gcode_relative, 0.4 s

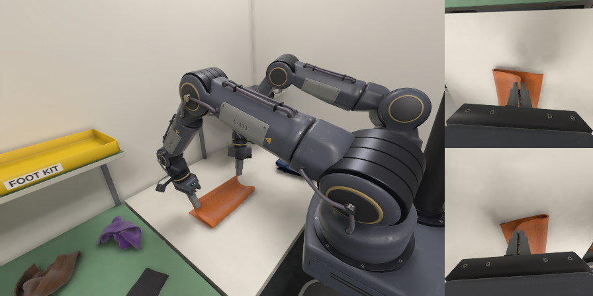R 564 -101 67, -12 29 -95, -99 8 15, 2. L 559 170 66, -21 -15 -97, 98 -8 -20, 3. Base. Camera 37 527 563, 64 -65 -41, -74 -67 -9

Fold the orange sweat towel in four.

T1 G91 G1 X11.0 Y1.6 Z-20.5 A-0.6 B1.6 C0.0 S4.2
T2 G91 G1 X9.6 Y0.3 Z-17.3 A0.0 B1.9 C-0.1 S0.0
